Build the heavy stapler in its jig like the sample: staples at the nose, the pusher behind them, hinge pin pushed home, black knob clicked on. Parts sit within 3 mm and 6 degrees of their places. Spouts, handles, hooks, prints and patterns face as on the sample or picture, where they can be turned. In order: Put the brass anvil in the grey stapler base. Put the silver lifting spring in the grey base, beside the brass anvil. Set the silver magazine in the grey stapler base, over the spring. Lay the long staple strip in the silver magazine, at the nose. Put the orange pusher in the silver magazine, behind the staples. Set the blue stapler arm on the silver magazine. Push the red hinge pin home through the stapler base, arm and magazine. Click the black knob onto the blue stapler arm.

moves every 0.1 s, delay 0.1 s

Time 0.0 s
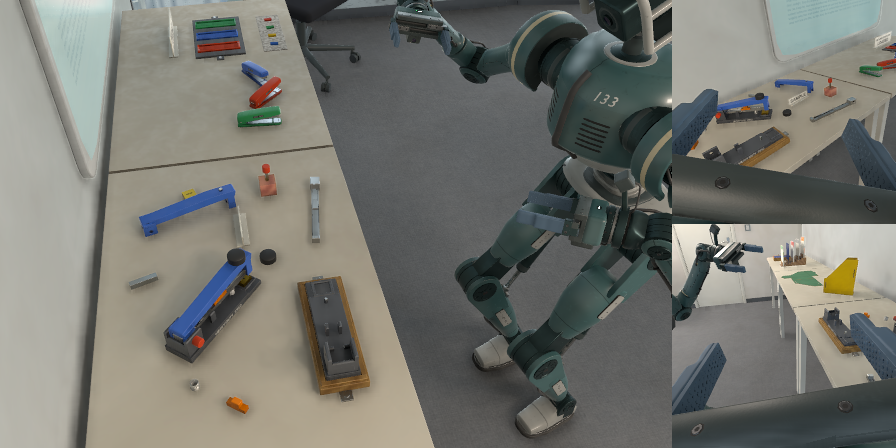C543 R550677589504507400402481494110e600726656 L580680459409507541540538583110e678735436

hold
R500498500 L500498500
R500492500e500492500 L500491500e500492500
R500483500e500483500 L500483500e500483501
R500476500e500477500 L500477500e500477500
R500473500e498475501 L500473500e499474496
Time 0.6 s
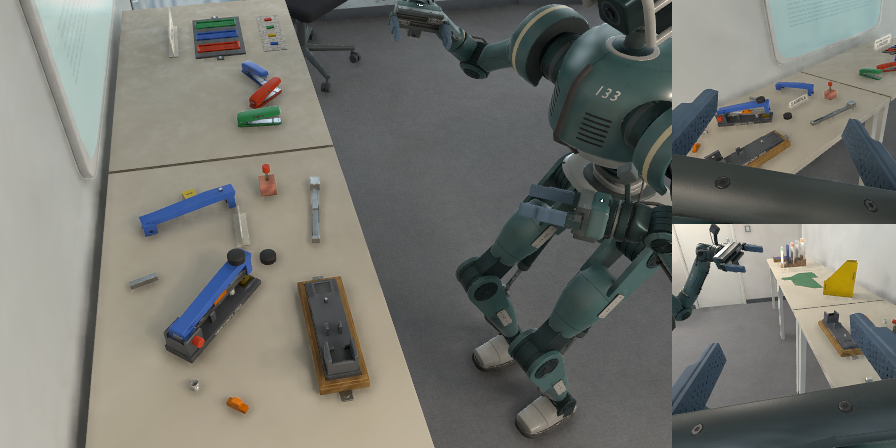C543 R550672589504507400402481494110e599723657 L580675459409507541540538583110e678731436

R500474500e498476501 L500474500e499475496
R500478500e500478500 L500478500e500478499
R500480500e501480500 L500480500e500480501
R500480500e501479500 L500479500e500480501
R500479500e500479500 L500479500e500479501
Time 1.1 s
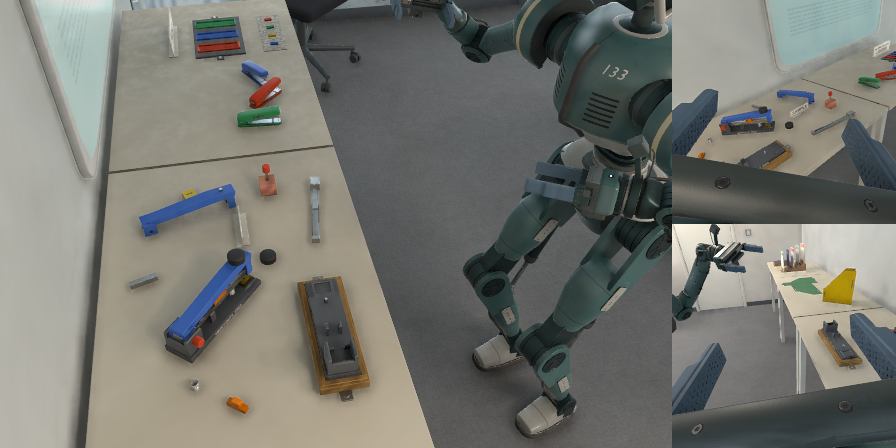C543 R550659589504507400402481494110e599710657 L580662459409507541541538583110e677719435

R500482500e501481499 L500482500e501481503
R500488500e503486498 L500489500e502487505
L500496500
hold
hold
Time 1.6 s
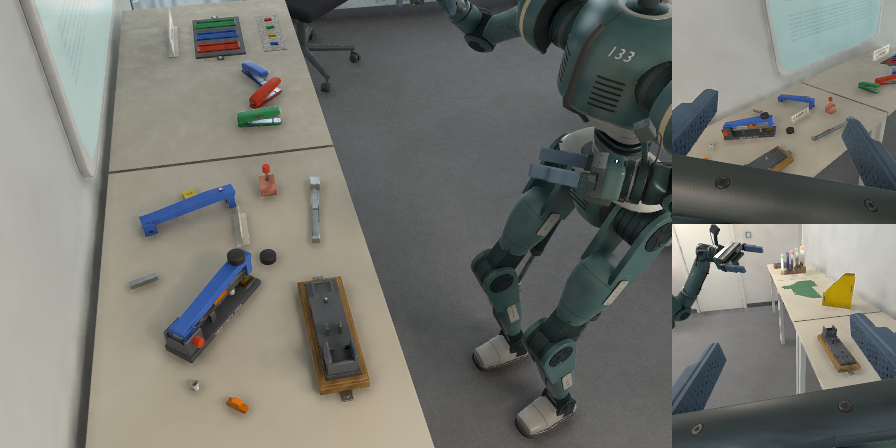C543 R550653589504507400402481494110e600702656 L580656459409507541541538583110e678711437

hold
hold
R500500500 B502501500
B507503498
B515507495
B524511493
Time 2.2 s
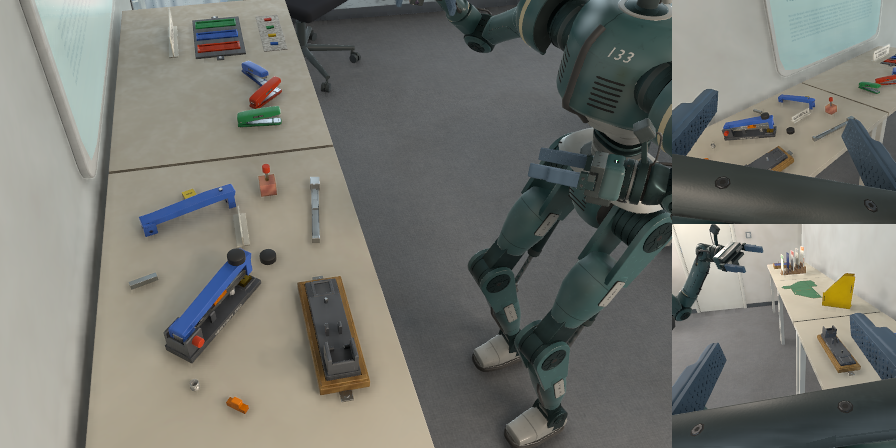C543 R550653589504507400402481495110e599702656 L579656458409507541541538583110e677711436

B533516491
B541519488
B547522486
B553524485
B557526483
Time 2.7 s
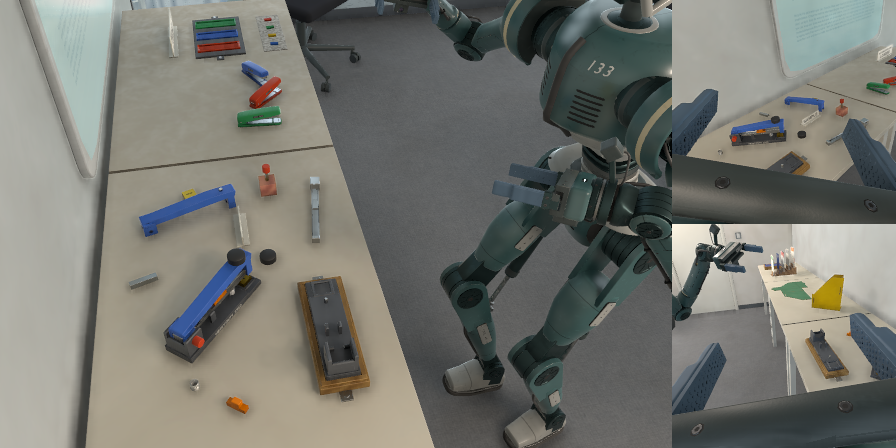C543 R538653578500507400402481498110e589702643 L562656446411507545544538582110e659711420

B562528482
B564530481
B565530481
B565530481
B564529482
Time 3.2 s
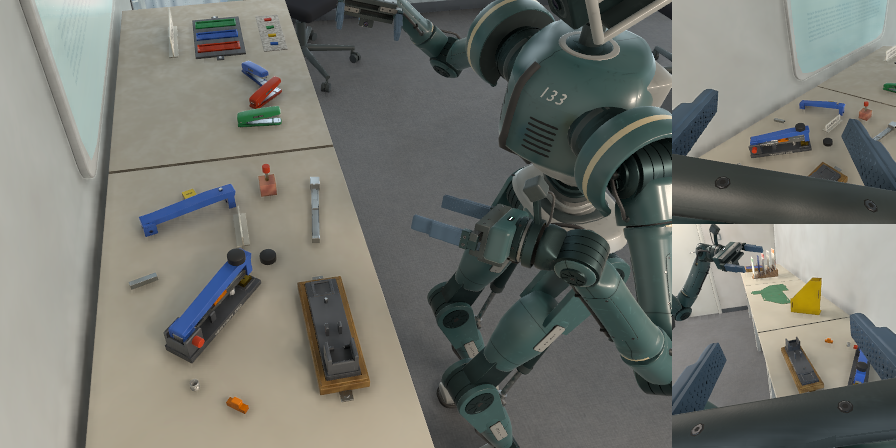C543 R515653560494507400402481505110e571702622 L530656427414507550549538579110e626711395

B562528482
B557526483
B552524484
B547522486
B541519488
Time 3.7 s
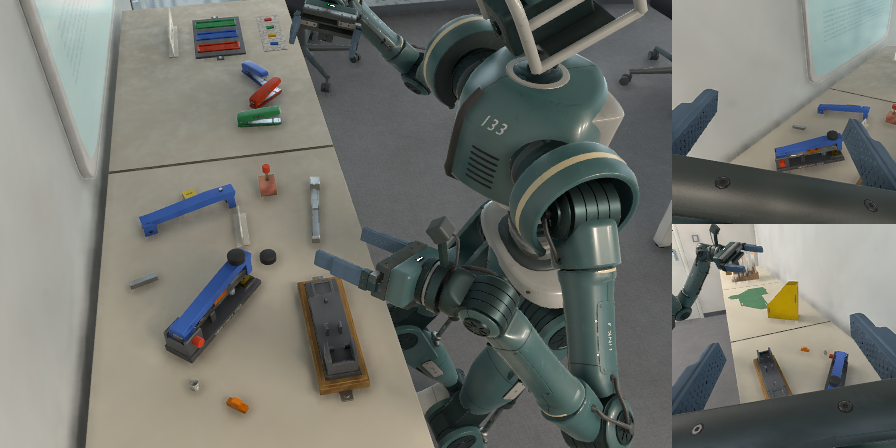C543 R492653544488507401402481511110e552702602 L499656410417507556554538575110e592711372

B534515491
B525512493
B516508495
hold
hold
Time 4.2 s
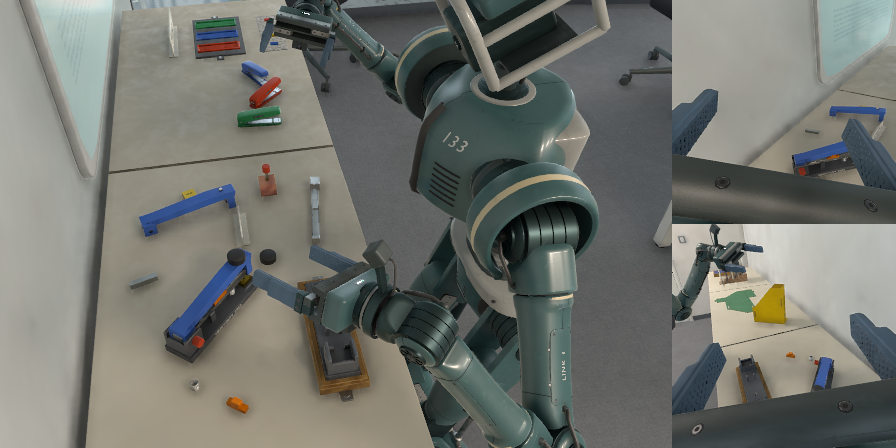C543 R479653536484507402403481514110e541702593 L482656402419507559556538573110e574711361

hold
hold
hold
hold
hold
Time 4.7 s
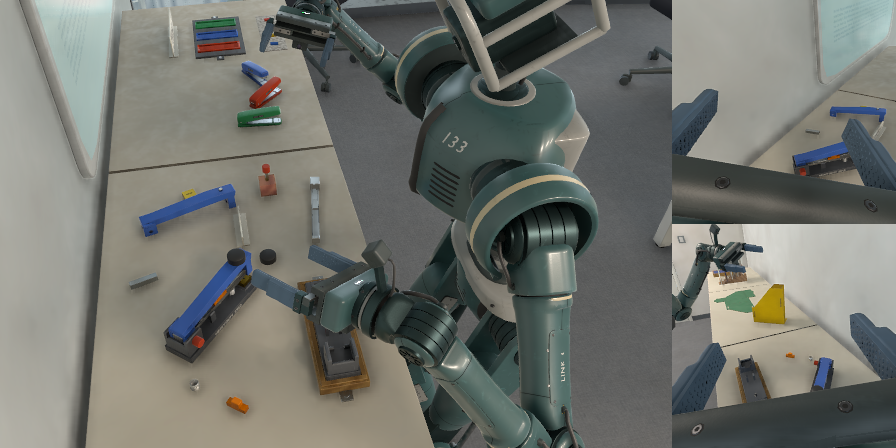C543 R479653537484507402403481514110e541702593 L482656402419507559556538573110e574711361

R490504502501501500460
R479510503503503499460
R470519505506507497460
R466528506509510496460
R465534507511512495461
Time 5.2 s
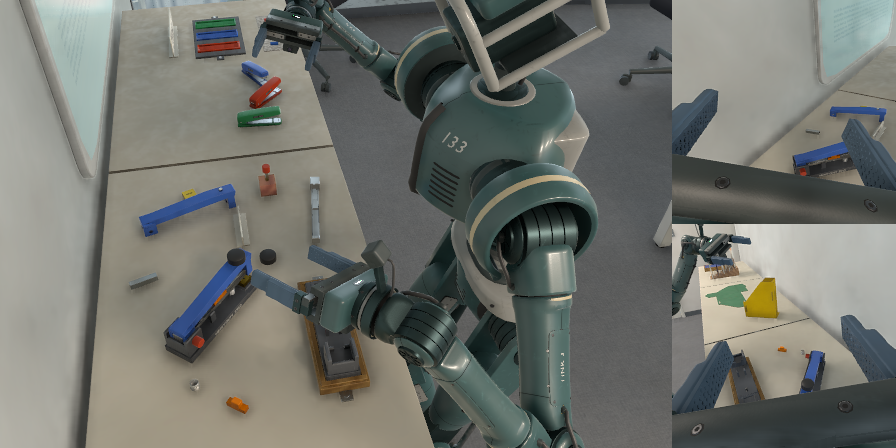C543 R472657538480512403403482518091e540700594 L482656402419507559556538573110e573711361

R465537507512513495500
R466539508512514494500
R467539508512514494500
R467540508511514493500
R468540508511514493500
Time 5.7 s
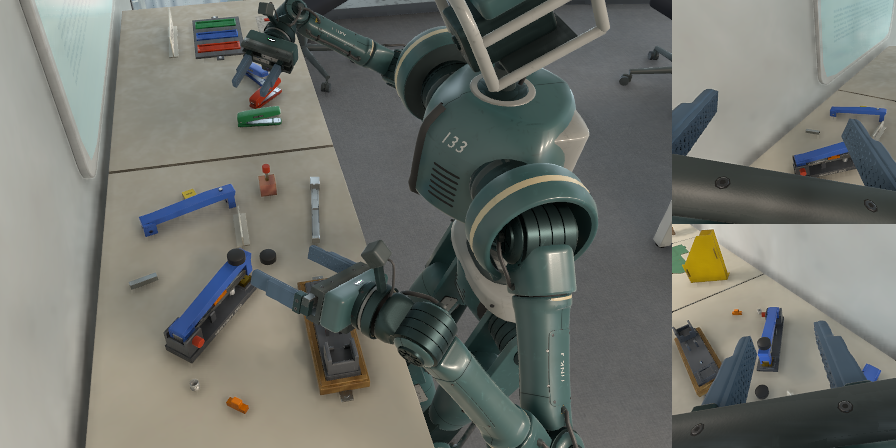C543 R454676541461534414408486537052e540695597 L482656403419507559556538573110e573711361

R469540508511514492500
R470540508510514491500
R470540507509514491500e487473509
R471540508509513491500e483475506
R471540509509513491500e479484501
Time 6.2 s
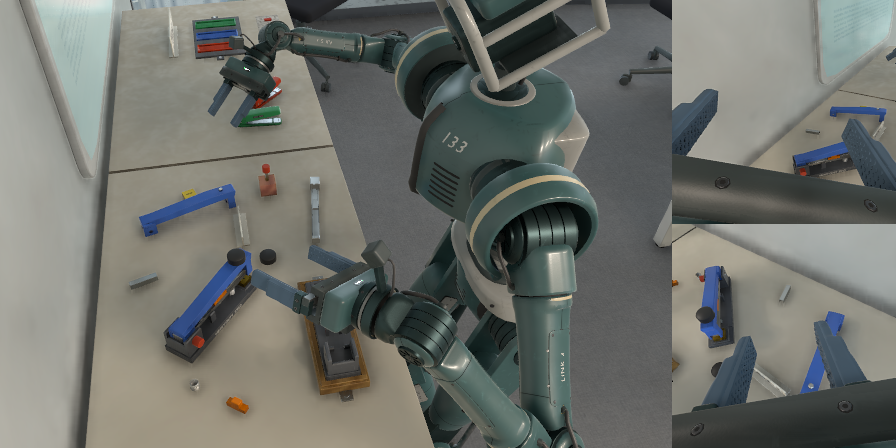C543 R437698545449555434418491556052e536685601 L482656403419507559556538573110e573711361

R471541508508514490500e475500493
R473541507508514490500e473514486
R473541507508514489500
R474542507507514489500
R475542507506514488500
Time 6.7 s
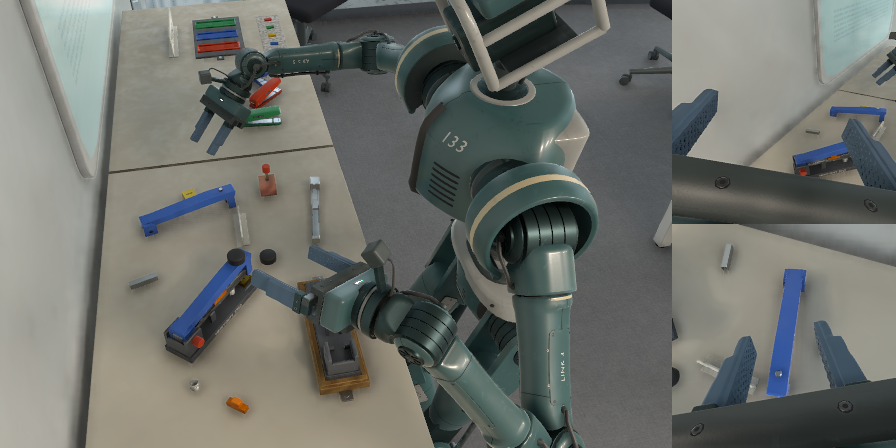C543 R422719550447573457432495573052e523686596 L482656403419507559556538573110e574711361

R477542506506513488500
R478542506505513488500
R480541505505513489500
R483538505504512490500
R488531503503508493500
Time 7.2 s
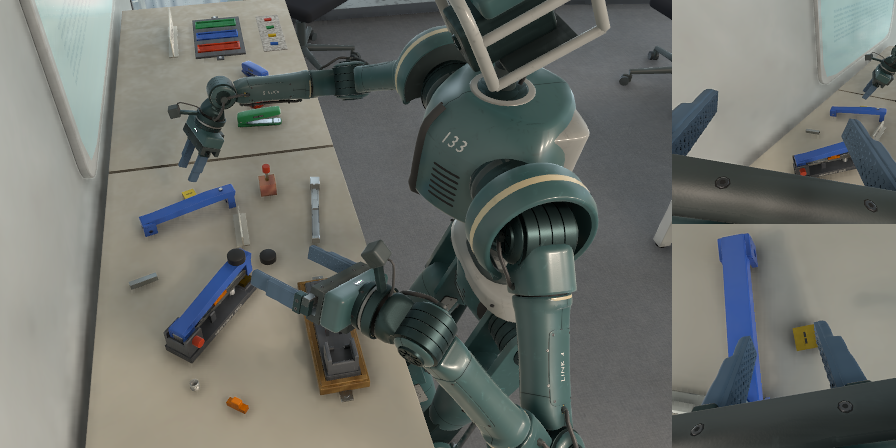C543 R410741553456587476451499587052e508695582 L482656403419507559556538573110e574711361

R493523502502505495500
R497512501
R499504500
hold
hold
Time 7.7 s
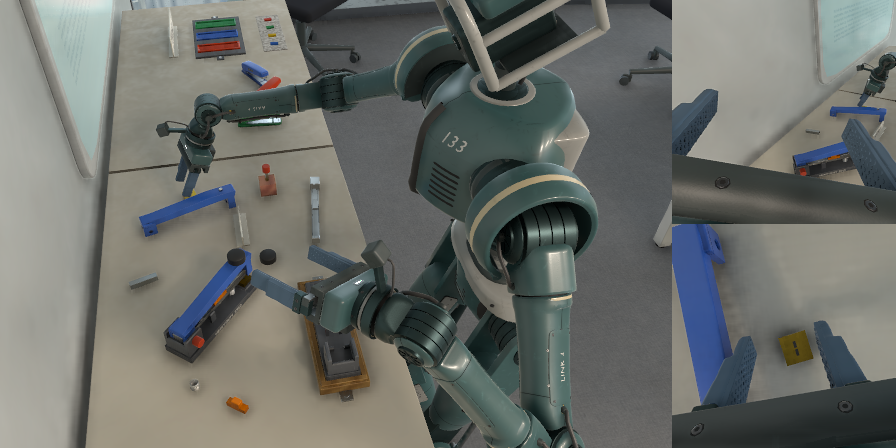C543 R406752554462591483458500591052e502697575 L482656402419507559556538573110e574711361

R501502502500497500500
R502505504499494500500
R502509506499493500500
R502513506500493501500
R502514503
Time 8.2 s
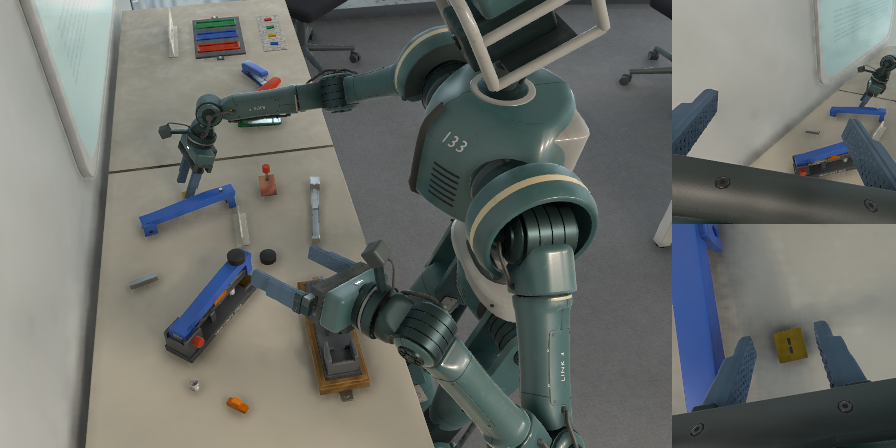C543 R407754556463591479452501588052e502698575 L482656403419507559556538573110e574711361

R501514501
R500509500
hold
hold
hold
R500500500500500499460
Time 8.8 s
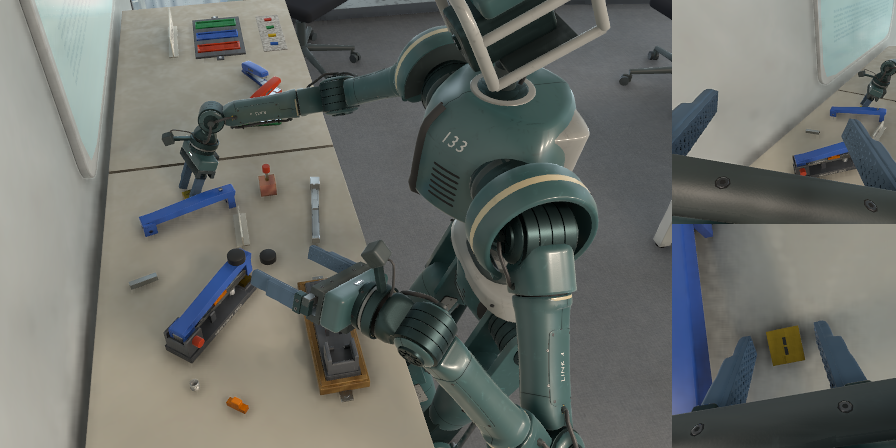C543 R407759556463590478449500586052e502699574 L482656403419507559556538573110e574711361

R500500500500500499460
R500500500500500500460
R500500500500500500460
hold
hold
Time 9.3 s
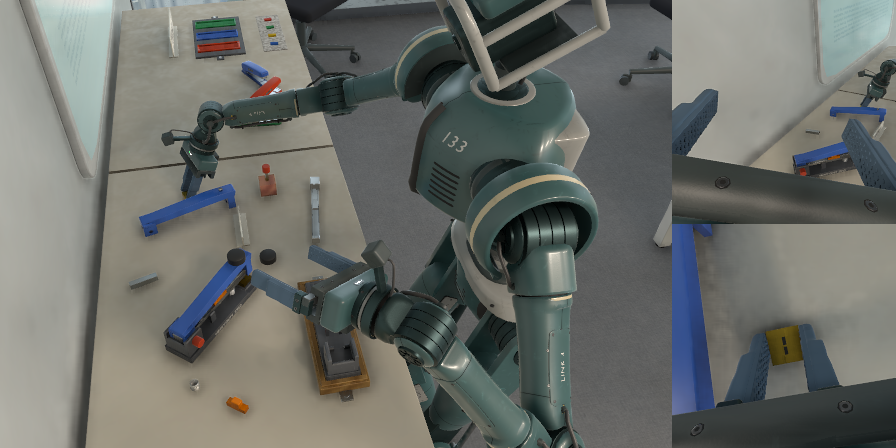C543 R407759556464591478449500586027e502699574 L482656403419507559556538573110e574711361

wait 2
R500493500
R500482499
R504470496
R511462489500502500500
R519461482500503500500e515494519
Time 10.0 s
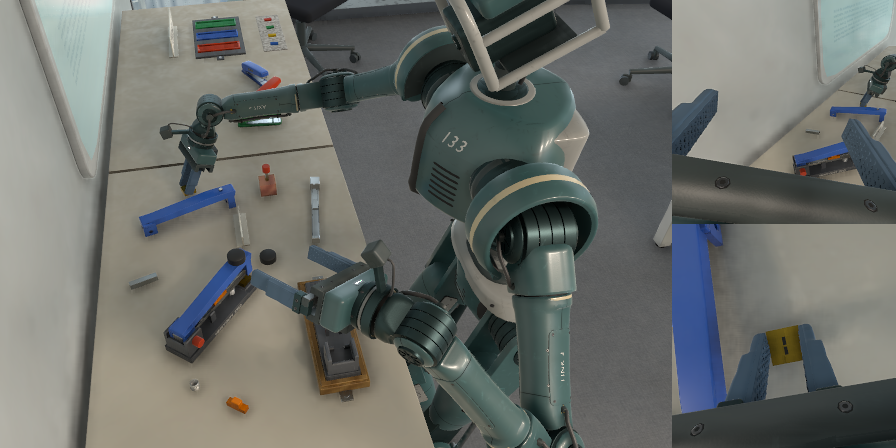C543 R407754556464591478449500586027e502697576 L482656403419507559556538573110e574711361

R526466474499504500500e517497517
R533475467499504500500
R536482464500504500500
R538488463500504499500
R538492462499504499500
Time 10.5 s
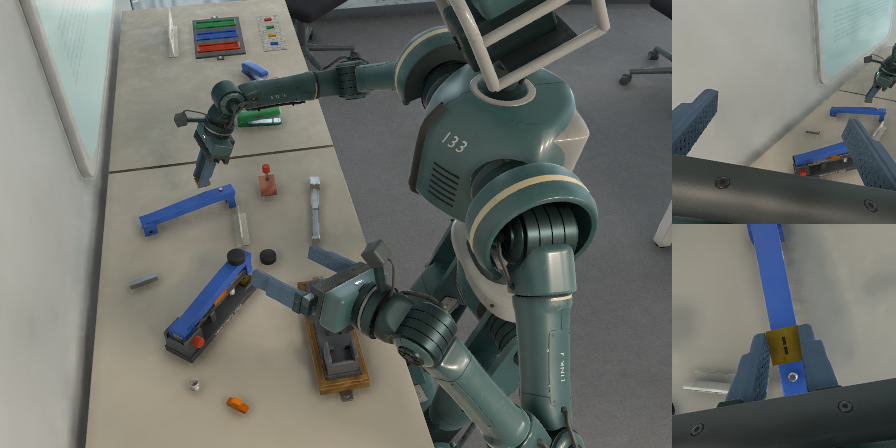C543 R422737542461590481455499589027e511695585 L482656403419507559556538573110e573711361

R539495462499504499500
R539497462500504499500
R539499462500504500500
R539501461500504500500
R539503461500504499500
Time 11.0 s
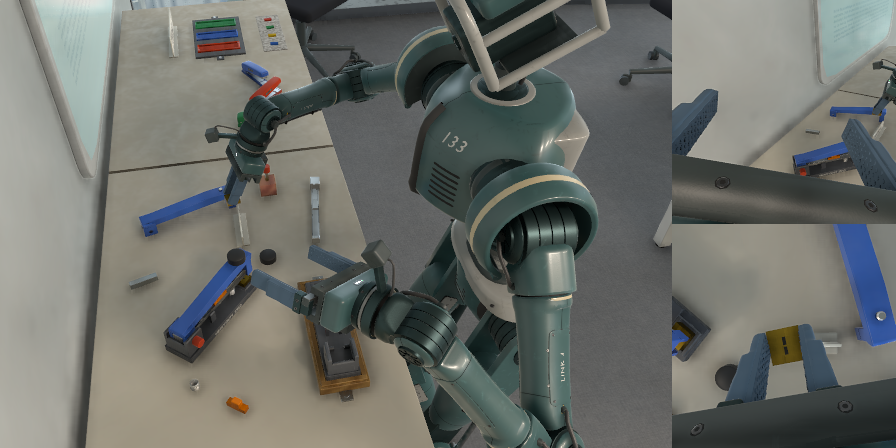C543 R443734522461591484462500593027e514698586 L482656403419507559556538573110e573711361

R538504462500504499500
R538505463499504499500
R538505463499504500500
R539506462500504500500
R539507462500504500500e492518470
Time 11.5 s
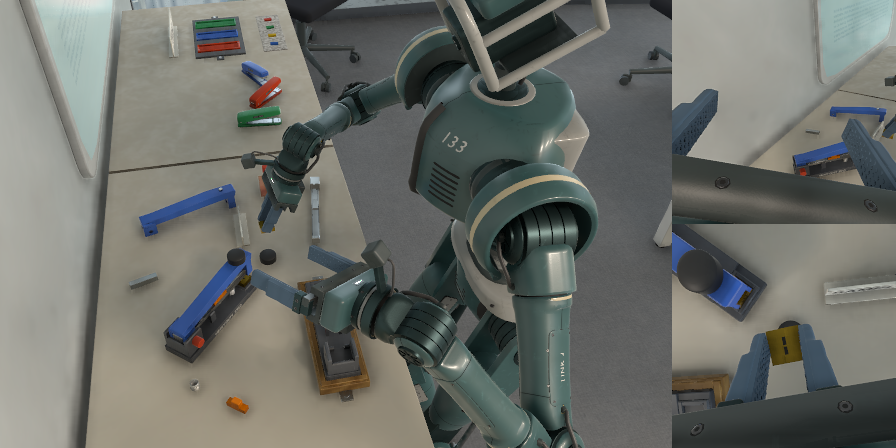C543 R463736502460591487470501595027e514708576 L482656403419507559556538573110e573711361

R539509462500504499500e484509472
R538510463500504499500e478503471
R536510465500504500500e478502469
R533510468500504500500e481502468
R525511476e486500475
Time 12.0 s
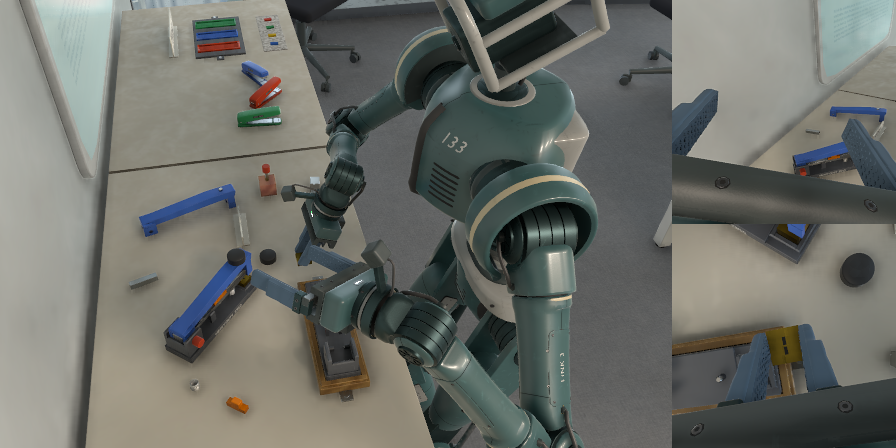C543 R483741483459591490477500597027e506714560 L482656403419507559556538573110e573711361

R516514485500501499500e489497486
R508512493e493496495
R503506498
hold
hold
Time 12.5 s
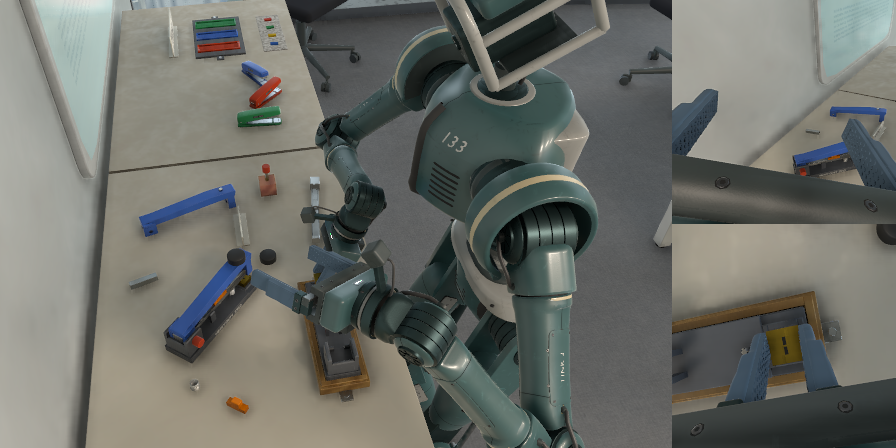C543 R491746476459591491480500598027e501713553 L482656403419507559556538573110e573711361

hold
R500500500
R500502499500501501500e497499499
R500503498500501502500e495497498
R500504498e495496499
R501505499e495495500
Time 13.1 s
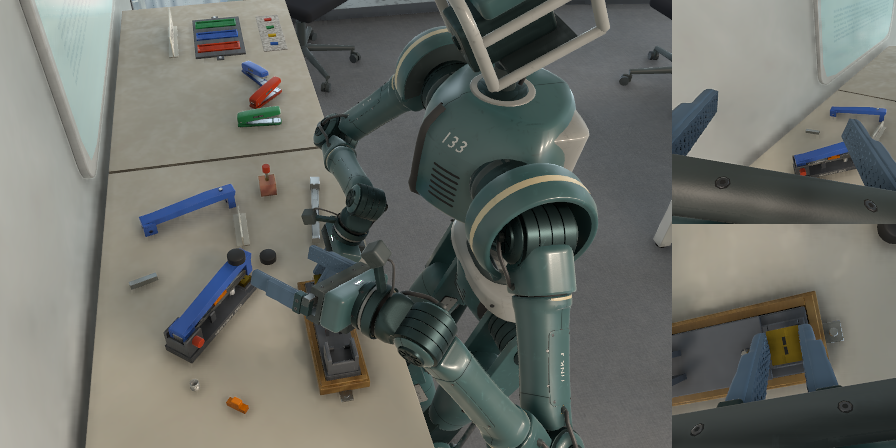C543 R491747475458590492480500598027e500712552 L482656402419507559556538573110e573711361

R500505500e495495501
R500505501e495495501
R500506501e495495501
R500506500e495495500
R500505500e495495500
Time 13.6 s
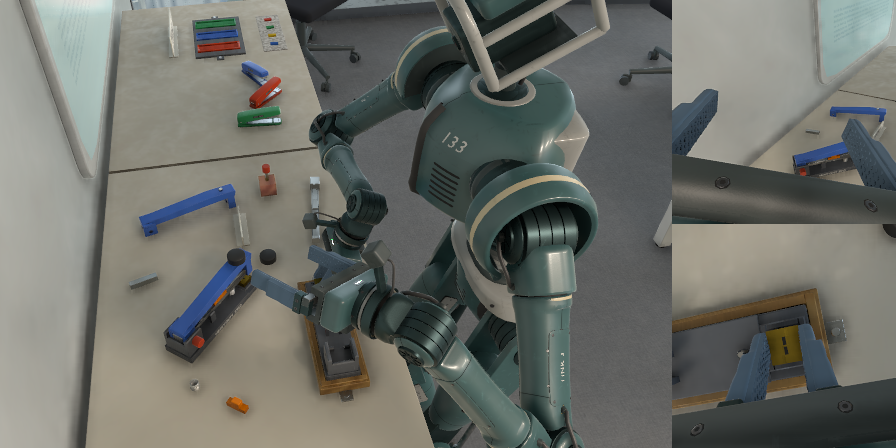C543 R491750475458590492480500598027e498710553 L482656403419507559556538573110e573711361

R500505500e495495500
R500505500e495495500
R500506500e495495499
R500500500e501501500
hold
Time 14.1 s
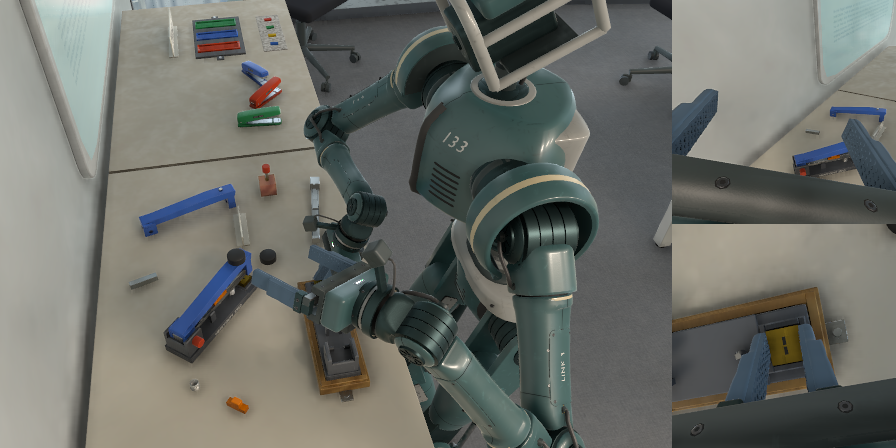C543 R491751475457590491480500598027e495707552 L482656403419507559556538573110e573711361

hold
hold
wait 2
R500500500500500500510
hold
hold
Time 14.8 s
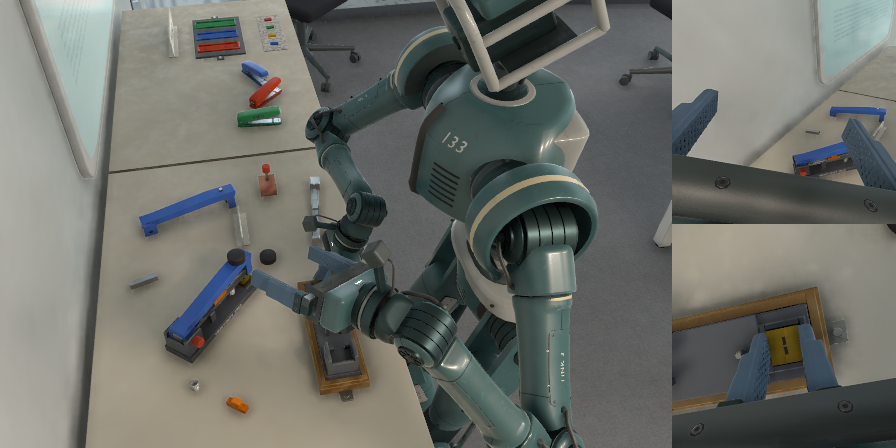C543 R491751475458590492480500598028e496708552 L482656402419507559556538573110e573711361

hold
R500498500
R499489499e491492497
R495480495500499500505e481482492
R482481483500497501500e472471484
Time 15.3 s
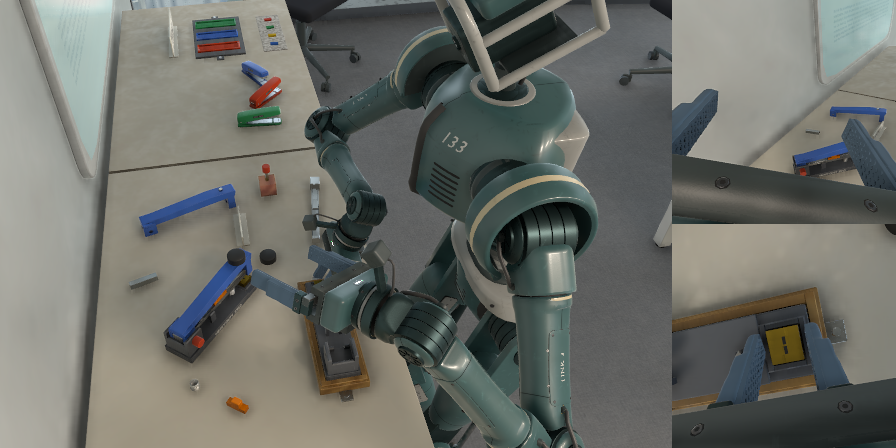C543 R491751475458590492480500598037e494707552 L482656403419507559556538573110e573711361

R470487472500494501500e469465478
R462491465499492501500e476470478
R460493464499490501500
R460495463499489502500
R460496462499489502500
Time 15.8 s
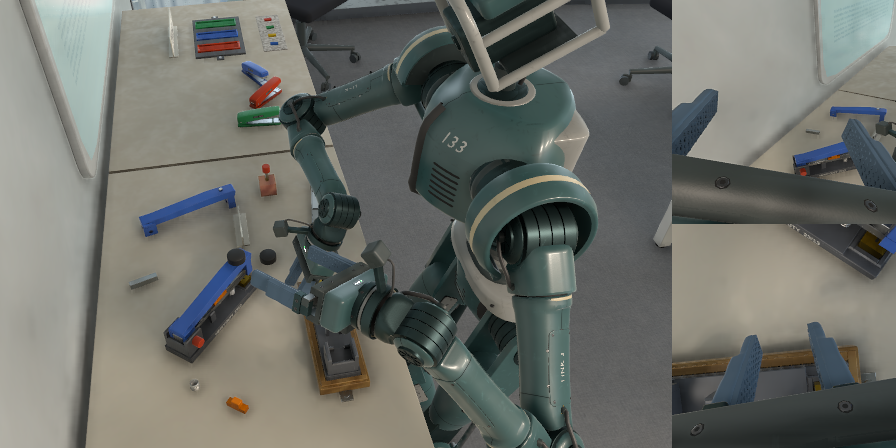C543 R476743461457589486469500595042e482693542 L482656402419507559556538573110e573711361

R459498462499489502500
R460499463499489502500
R460501463498489502500
R460502463498489502500
R460504462498489502500
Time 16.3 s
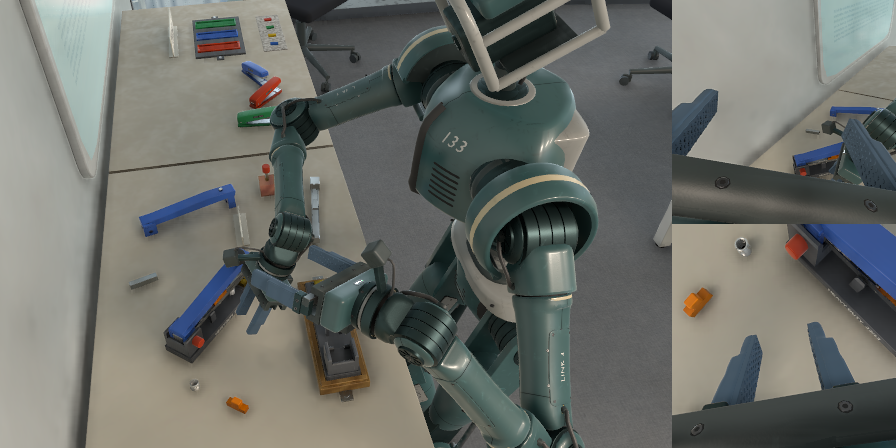C543 R455742442458588477451500587042e479688529 L482656403419507559556538573110e574711361

R462506463499489502500
R464510467499490502500
R468513471498491502500
R478516480499493502500
R488516488499496501500
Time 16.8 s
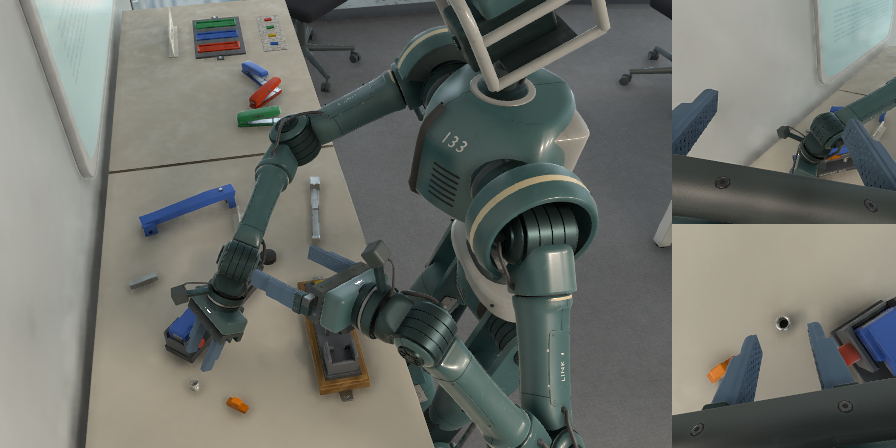C543 R436745423461586468436500577042e480686512 L482656402419507559556538573110e574711361

R495511495
hold
hold
R501502500
R501511500
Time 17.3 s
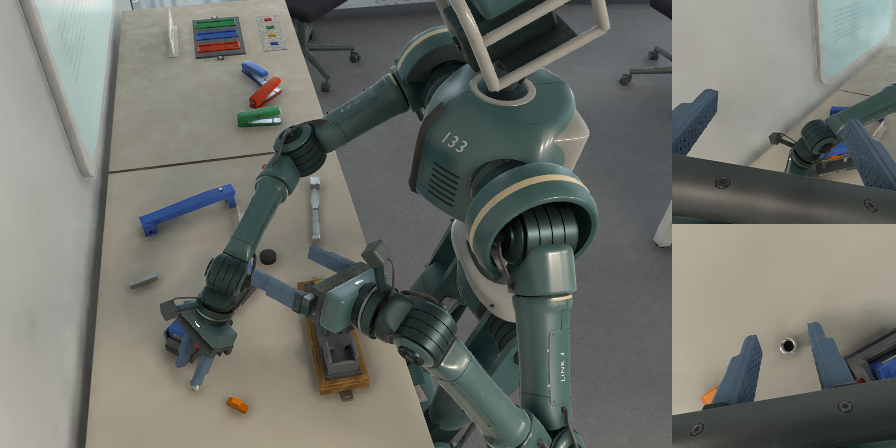C543 R432750420461586465434500575042e482688507 L482656403419507559556538573110e574711361

R501519499501499500500
R500522500
R500519500
R500512501
R500504500
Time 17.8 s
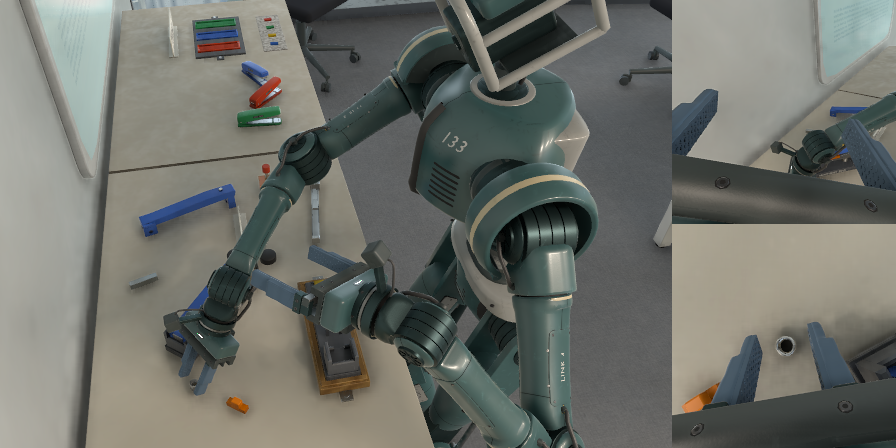C543 R432758420462586466433500574042e485691504 L482656402419507559556538573110e574711361

hold
hold
R500500500500500500460
R500500500500500500460
R500500500500500500461
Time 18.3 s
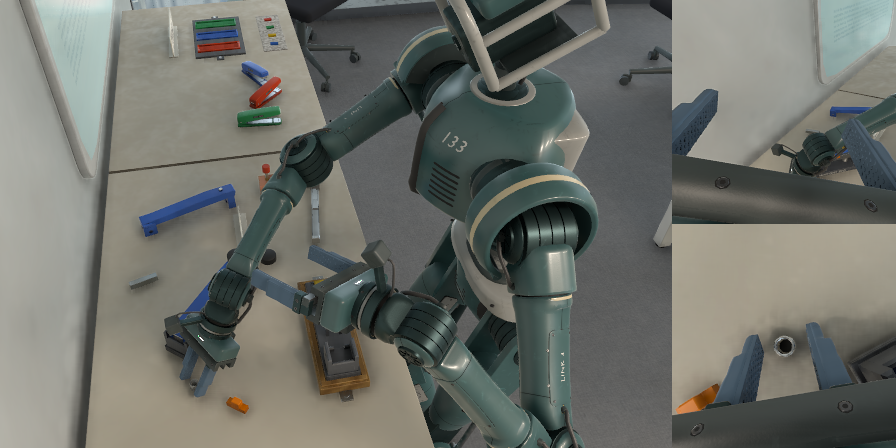C543 R432759420462586466433500574034e486691504 L482656403419507559556538573110e574711361

hold
hold
hold
R502495501
R505487503
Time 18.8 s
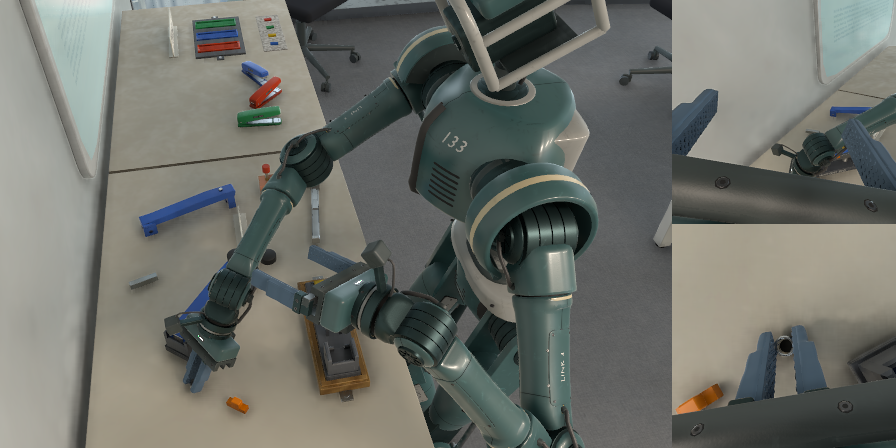C543 R433759420462586466433500574016e486691504 L482656402419507559556538573110e574711361

R512481510500499500500
R524481518500495500500
R534484525500492500500
R540486528500490500500e490495548
R542486529500489499500
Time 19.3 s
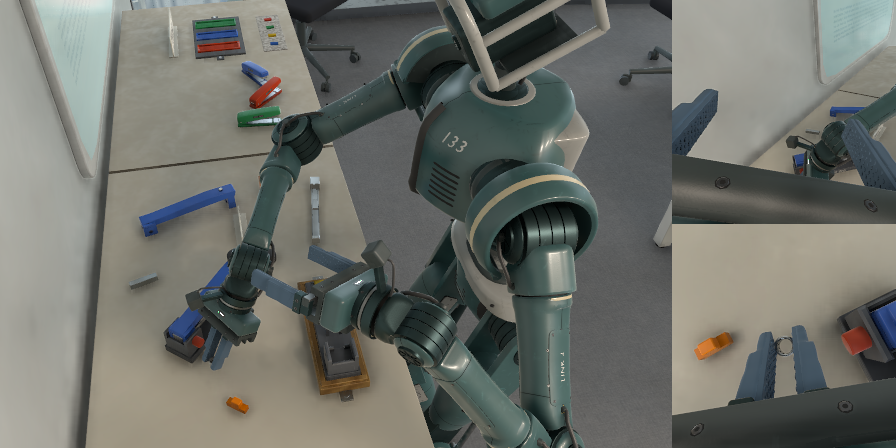C543 R444750428464585463427499569016e481690518 L482656403419507559556538573110e573711361

R543487530500489499500
R543489530500489500500
R543490530500489500500
R543491530501489499500
R543491530501489499500e505494534
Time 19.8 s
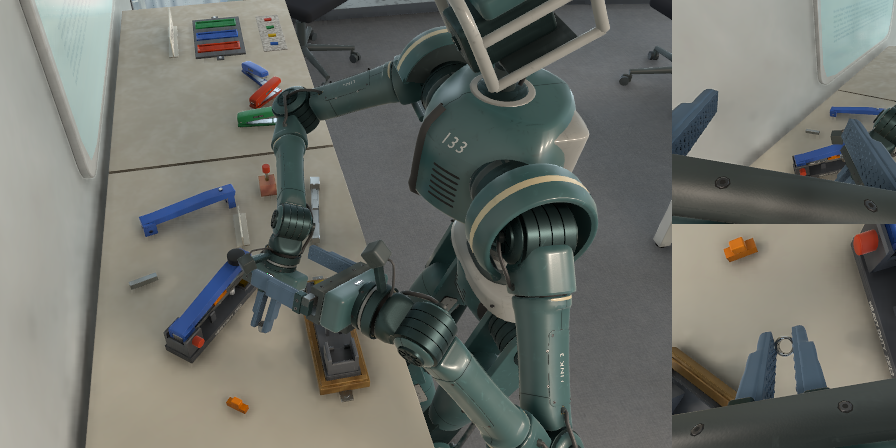C543 R464744442471585457417499555016e479688541 L482656403419507559556538573110e573711361

R544493530500488500500e506492533
R544495531500488500500
R540497529500490500500
R536500526500491500500
R527505519500493500500
